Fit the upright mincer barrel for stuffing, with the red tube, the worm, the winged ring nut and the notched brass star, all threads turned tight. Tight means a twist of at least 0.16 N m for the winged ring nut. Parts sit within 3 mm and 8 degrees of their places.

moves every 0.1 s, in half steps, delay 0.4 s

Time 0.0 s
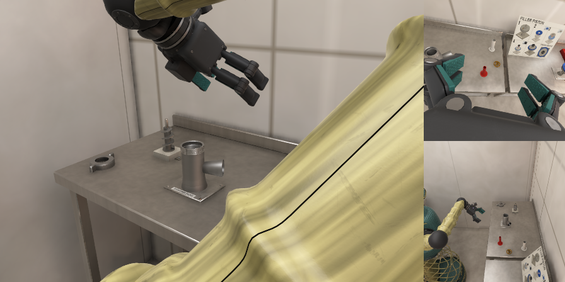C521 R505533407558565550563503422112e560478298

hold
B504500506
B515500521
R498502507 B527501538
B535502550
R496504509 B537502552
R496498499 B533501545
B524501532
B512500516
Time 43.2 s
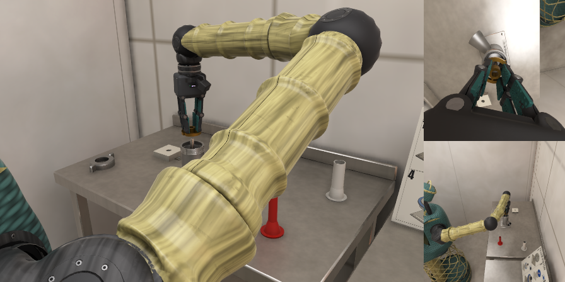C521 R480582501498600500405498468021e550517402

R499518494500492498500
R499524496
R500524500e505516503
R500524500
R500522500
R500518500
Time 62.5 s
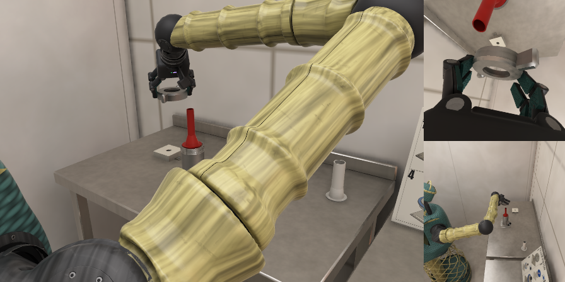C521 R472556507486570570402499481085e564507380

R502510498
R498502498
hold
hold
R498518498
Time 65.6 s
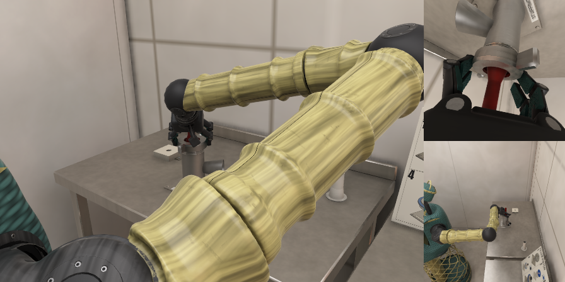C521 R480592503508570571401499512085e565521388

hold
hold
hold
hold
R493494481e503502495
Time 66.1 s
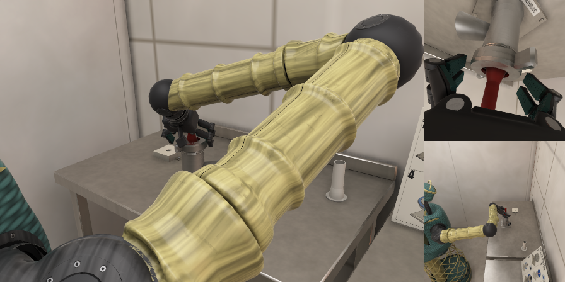C521 R480592503520570569404499528112e561519392

R488486459e508496487
R481476436e509484479
R474470417498500500460e512478472
R473466409496500501460e512474468
R477468412490500503460e512476468
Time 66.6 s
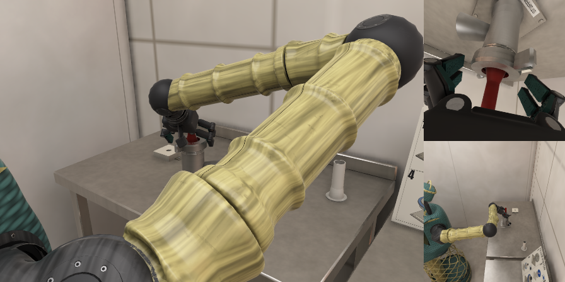C521 R479592500520570568404499528112e562519391

R490482443479500507460e512486474
R505494475469500510460e510498484
R511500494465500513460
R514500496464498515469
R514500496466498515500
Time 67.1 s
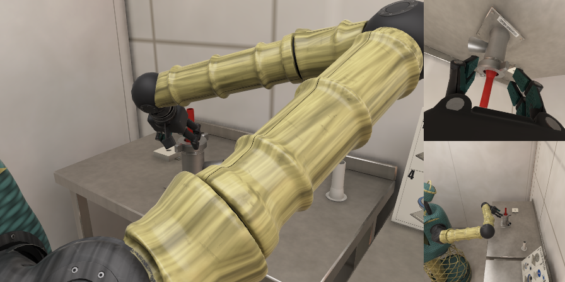C521 R473584478518574565404499528063e566513382

R514500496465498513500
R514506500467498513500e503518508
R513514504469498512500e502524514
R510534517481500509500e497524521
R504546528492500503500e491522525
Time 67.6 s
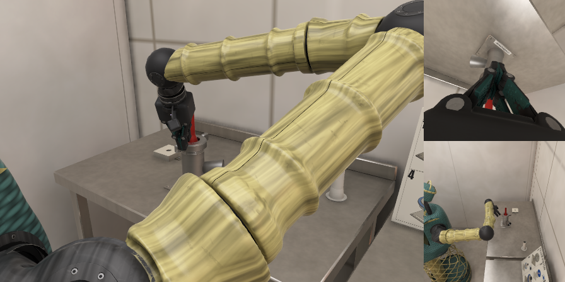C521 R477584475507592539404496528000e568515380

R489542524497500496500e482512531
R476524516499500492500
R461508512499500490500
R452500515498500486500
R445500526494500483500e426476563
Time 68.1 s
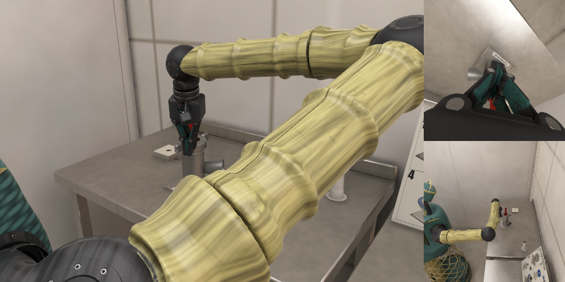C521 R480592479500598520404494528000e566520386

R443500538487500482500e413484573
R451500553484500484500e409490573
R467500563482500488500e418500564
R487500566481500493500e431510554
R501500566481500497500e442520549
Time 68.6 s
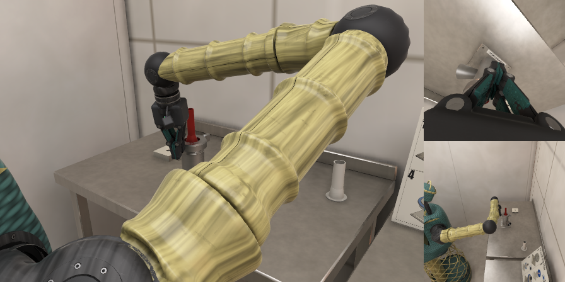C521 R468594485512598516404508528000e549515402

R511500565480500501500e451526541
R515502563480498505500e457532538
R521500562483498508500e466534533
R529500561484500512500e472536528
R544502552488500516500e489538520
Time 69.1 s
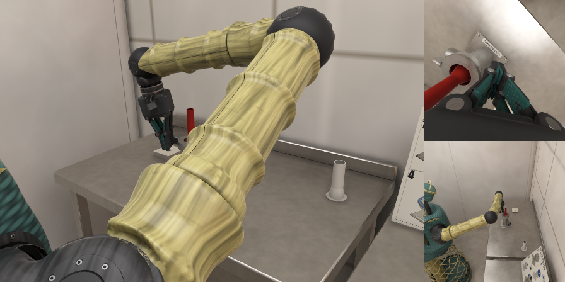C521 R463594502520598497405520526000e531518417

R557502542492500517500e507536509
R568500525495500519500e531532494
R572500508499500522500
R572500492503500522500
R572500480507500519500
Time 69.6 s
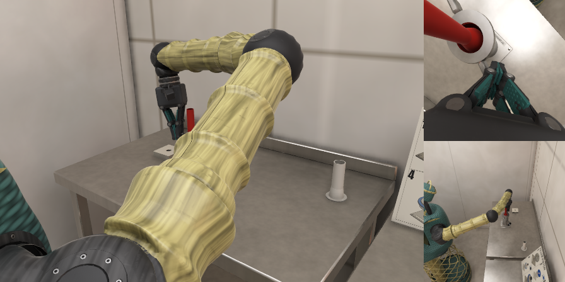C521 R471594518508598481403512522000e525529424

R561500463513500518500e595512442
R552498450514500516500e601512427
R538498438518500514500e598508421
R519498433520498511500e591504416
R502498431521498507500e576502425
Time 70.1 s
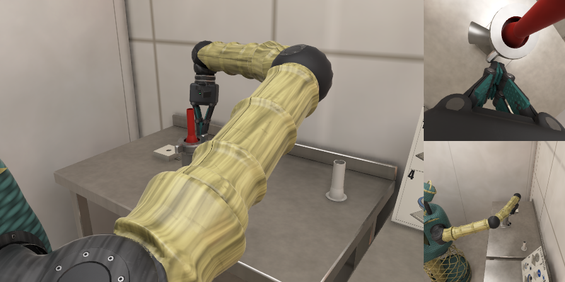C521 R491594518489598483403493522000e545533413

R491498435520500501500e563498429
R487500435520500497500e551492434
R483500434519500493500e542492442
R473498435517500490500e528486456
R462500443514500486500e512482474
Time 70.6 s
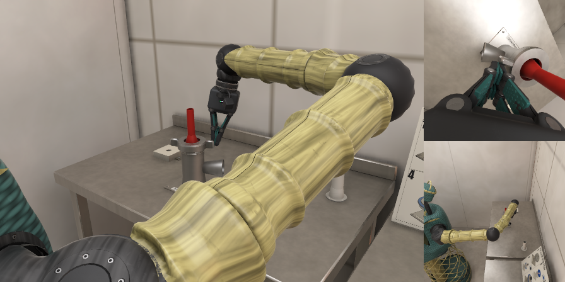C521 R497594500480598501404480518000e568534391

R445500455512500482500e494478499
R435500467507500481500
R429498484503500479500
R427500498499500478500
R437500509495500482500e438470559
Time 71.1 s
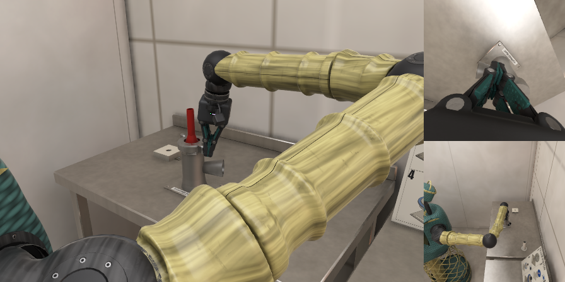C521 R490594484490598518402487515000e574530382

R451498513494498487500e446482550
R469500510495500491500e461488536
R479500509497500494500
R489500506
hold
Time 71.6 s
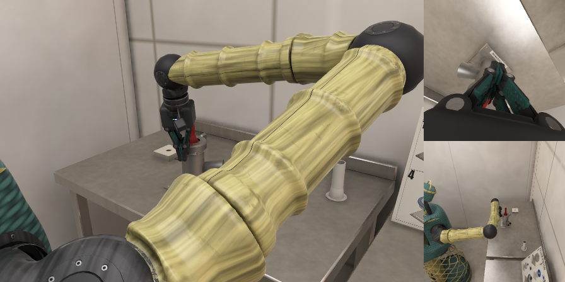C521 R472594482508598519401505515000e559520395

hold
hold
R491498507497500496500
R480498517495500495500
R474500528493500493500
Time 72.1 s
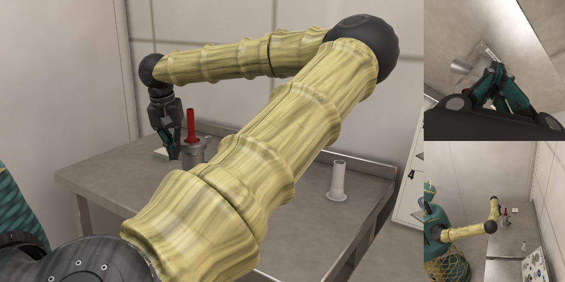C521 R469595483511598517401509515000e555519398

R473500538488500490500
R480500555484500490500e435504554
R487500566481500493500e435514554
R497502567479498497500e440520549
R505500566480498499500e446524544
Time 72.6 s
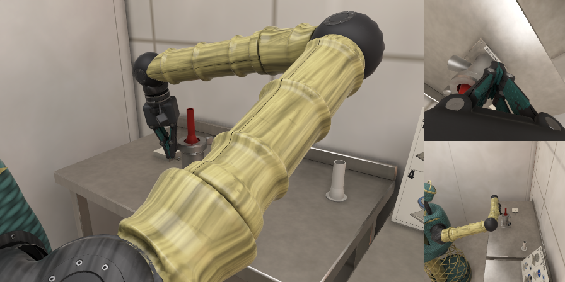C521 R465594488516598513402514514000e545517406

R511500565480500505500e451530541
R517502566481500509500e457532536
R531502562484500512500e470536529
R546500554488500516500e488536518
R562500538493498519500e513530504
